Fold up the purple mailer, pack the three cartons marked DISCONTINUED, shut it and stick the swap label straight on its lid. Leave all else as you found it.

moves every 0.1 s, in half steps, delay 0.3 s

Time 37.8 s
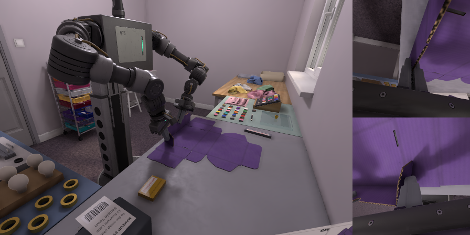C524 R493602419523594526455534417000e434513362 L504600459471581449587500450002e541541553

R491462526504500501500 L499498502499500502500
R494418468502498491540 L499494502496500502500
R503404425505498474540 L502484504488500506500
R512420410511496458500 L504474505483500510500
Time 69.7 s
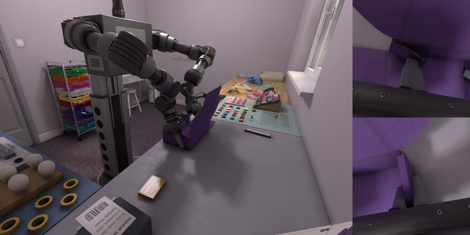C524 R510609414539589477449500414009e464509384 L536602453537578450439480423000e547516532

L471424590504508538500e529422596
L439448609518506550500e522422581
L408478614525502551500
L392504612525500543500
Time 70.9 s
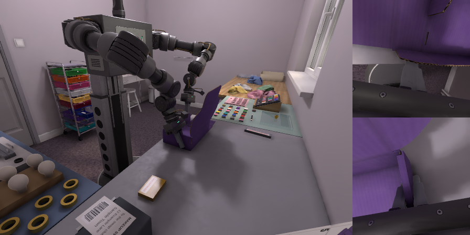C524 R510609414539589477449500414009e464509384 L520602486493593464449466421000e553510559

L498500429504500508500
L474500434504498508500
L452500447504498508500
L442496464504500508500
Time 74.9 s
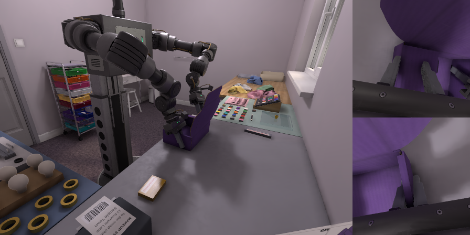C524 R510609414539589477450499414009e463509383 L537592459527583451448469420047e552510545

L501532506542500474500e447492369
L501528508547500470500e433480356
L509518512534498478500e448478399
R503502500 L511508516517498490490e476480455
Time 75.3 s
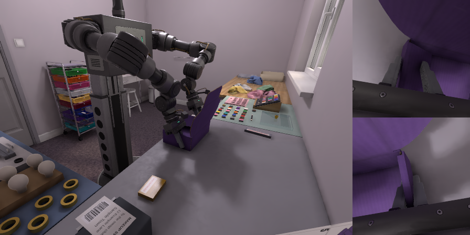C524 R510609414539589476449499414009e463509383 L537599460540587470450494414037e547510526

L511506518506498499490
L507504515502500501490
L507504510500500500481
hold
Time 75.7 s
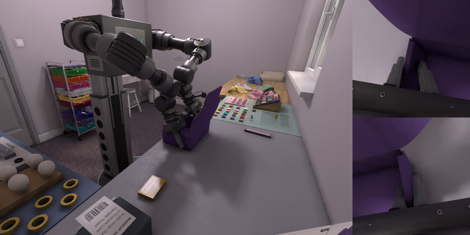C524 R510609414539589477450500414009e463510383 L538601461551585487450516415028e537506506

L505506506503498500500
L504508505500498503497
L503512502492498507500
L504516501486498512500
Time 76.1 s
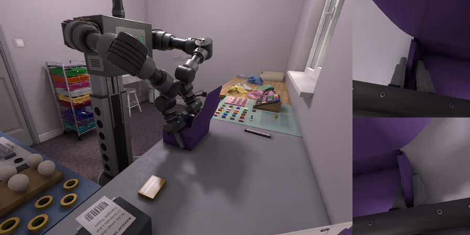C524 R510609414539589477450500414009e463510383 L539601462550585483450512414019e539505508

L503512500488500509500
hold
R500500500500500500500 L500500500500500500500
hold
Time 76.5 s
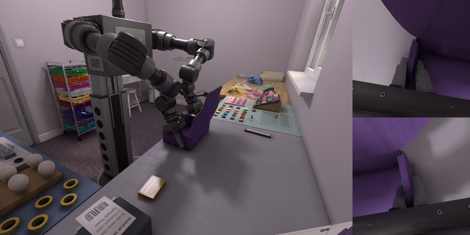C524 R510609414539589477450500414009e463510383 L539602462544587476450501413017e543506515

hold
R500500500
hold
L500500500
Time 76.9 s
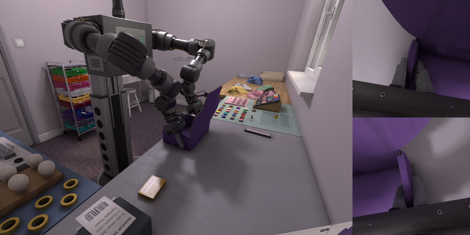C524 R510609414539589477450500414009e463509383 L539602462543586475450500414017e544507517

L500508500
L502522501500500500483
L502526504
hold
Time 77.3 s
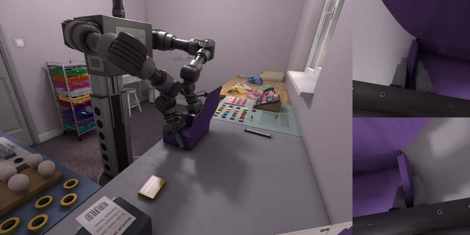C524 R510609414539589477450500414009e463510383 L539602462543586475450500414017e544507517

L502516504
hold
hold
L500516500502500501497
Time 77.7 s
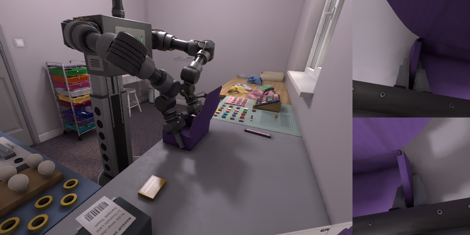C524 R510609414539589477449499414009e463510383 L539604462544586474450500414009e544508518

hold
hold
L500516500500500503509
hold
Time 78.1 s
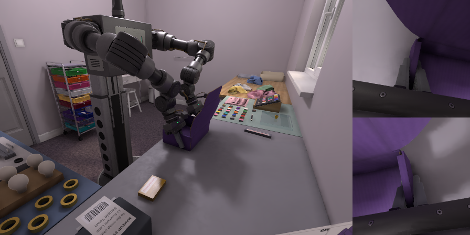C524 R510609414539589477449500414009e463510383 L539604462544586475450500414008e543508518

hold
L500512500
L500514500500498500500
L500516500
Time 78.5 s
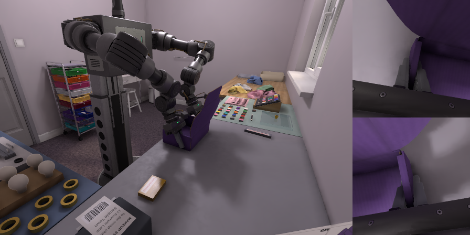C524 R510609414539589477449500414009e463510383 L539605462543587475450500414010e543509518

L500518500
L500518500
L500520500
L500520500
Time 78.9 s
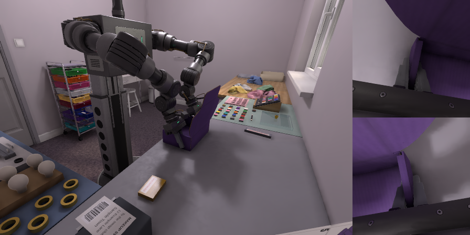C524 R510609414538589477449499414009e463509383 L539606462544586475450501413010e543510517

L500520500
L500524500
L500526500
L503528500
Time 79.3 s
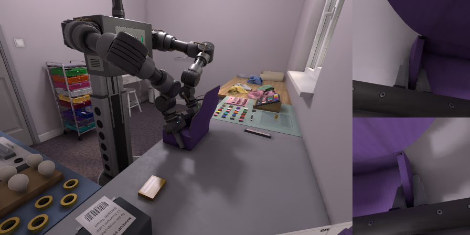C524 R510609414538589477450499414009e463509383 L539608462543587476450500413010e543511518

L503528500
L504526498498500493490
L503518500498500496500
L503506500498500499500
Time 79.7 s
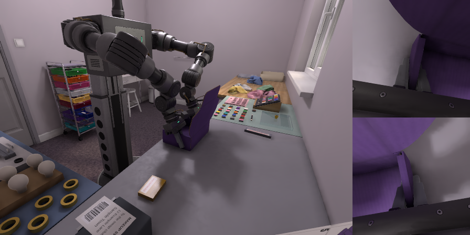C524 R510609414538589477449499414009e463509383 L539609462541588477450500413010e543511518

L503500500
hold
hold
hold
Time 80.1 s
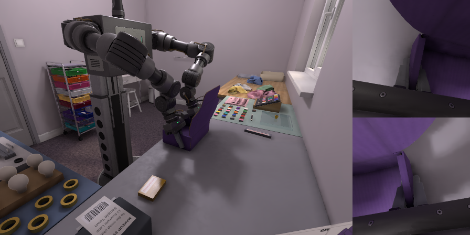C524 R510609414538589477449500414009e463510383 L539609462540589477450500413009e543511518

hold
B505500500
B518500500
L501502498500500500500 B534500500
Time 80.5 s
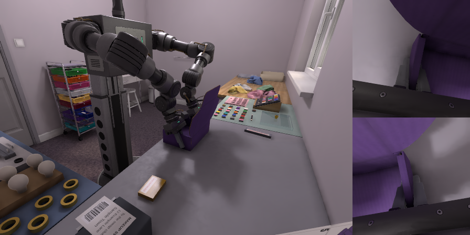C524 R510609414539589477449500414009e463509383 L539609462541588477450500414009e543511518

B545500500
B548500500
L502502497 B543500500
B530500500
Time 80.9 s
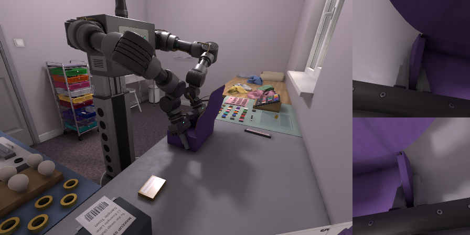C524 R518608409539589477449500414009e470510380 L547608458541588476450500413009e550511515

hold
hold
hold
hold
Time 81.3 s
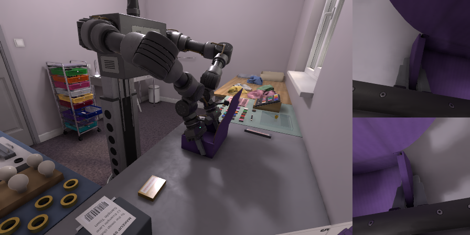C524 R533609401538589477449500414009e485509371 L562609449540589477450500413009e565511506

hold
hold
hold
hold
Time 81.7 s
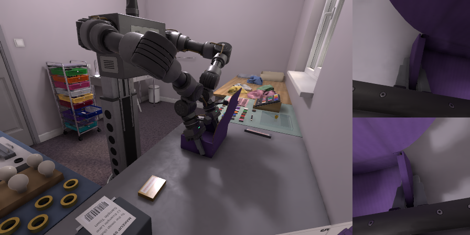C524 R532609401538589477449500414009e485509371 L561609450540589477450500413009e565511506

R504490498496500495515 L504492498498502496515
R505476496494502491500 L507480498496502495500
R496450502496502492500 L496454502
R477426511498500496500 L482432511
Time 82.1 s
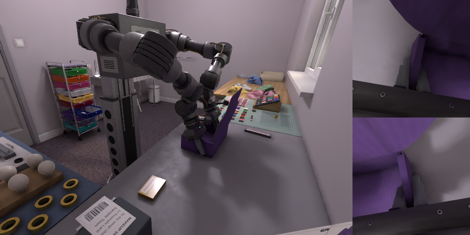C524 R532609401539589477449500414009e485509371 L561609450541588477450500414009e565511506

R461408516498496499500 L467412521
R447402511498488506540e500416493 L462404534501500498538e500408480
R423406483493458520540 L472406569505502504500e503378502
R402420448489426534540 L491416603508502509500e518384553
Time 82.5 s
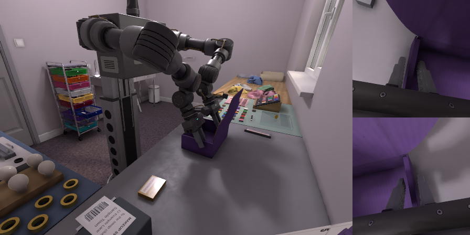C524 R529595403543587475450500414024e486500370 L558596452542587475449499414024e566503506

R404452422491416536532 L524442605509502512500
R421482409496420529500 L555470588507502510500
R432498403499424524500 L589486571507502510500e534504652
R434502397499424522500 L616492558507502510500e522510648
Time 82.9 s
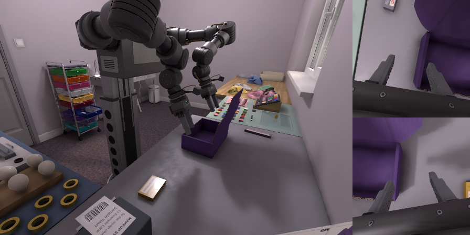C524 R513579397536592484484490402074e476486360 L555579466539589476448500415062e568484509

R431506395501422518500 L631494545506502509500e509508619
R428512395504418515500 L634494524506504509500e501502573
R430536399506414512500 L627496489506504509500e500502510
R436576405510410510500 L609504446506504509500
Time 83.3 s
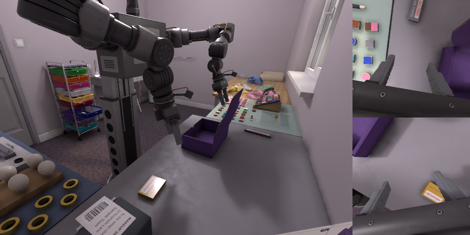C524 R498578376524597500540490409084e442485343 L575576480532593481447501415062e575482539

R453584426511426506500 L590518415506504509500
R475552459506460502500 L578534401508504509500
R496512489 L562546409507502508500
L547558426505502506500
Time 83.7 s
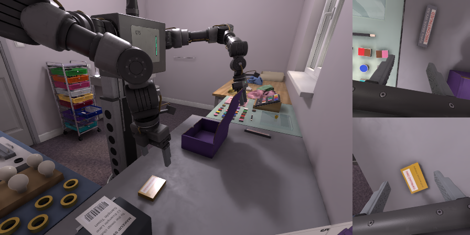C524 R484589357510598517586500449084e424489339 L600576475525596484444500417062e575483544

L539568444504502505500
L529558454502502504500
L515532473
L503508490
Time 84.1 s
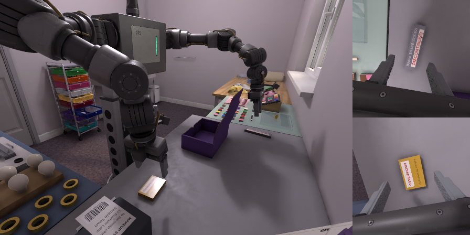C524 R482592354509598519591500458084e424491339 L614589457517598488443500418062e569496512

hold
hold
hold
hold
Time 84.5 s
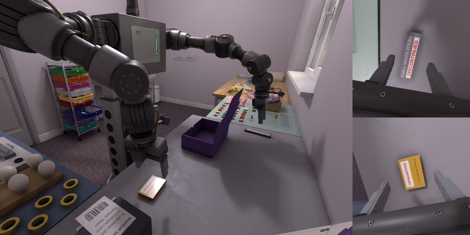C524 R483593353509598519590500457084e424491339 L615593453516598488442500418062e566501505

R500502497 L498502496
hold
hold
hold
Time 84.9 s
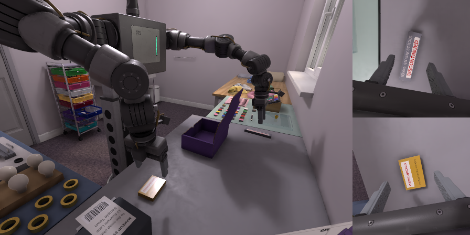C524 R483593354509598519590500457084e424491339 L615593453516598488442500418062e566501505

hold
R498534499
R497566498
R497578498
R501566498
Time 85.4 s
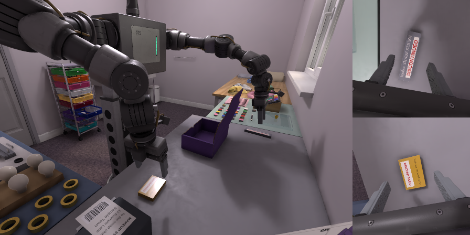C524 R483593353509598519590500457084e424491339 L615593453516598488442500418062e566501505

R500546500
R499528502498500499465
R500512500
hold
